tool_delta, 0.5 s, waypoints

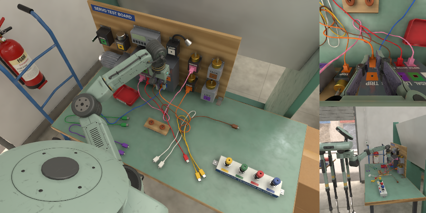R -45 859 715, 3 100 7, -89 0 45, 17. Base. Camera 1008, -5 83 56, 100 6 0

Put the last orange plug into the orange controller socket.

R488499501500499500483 B500500500
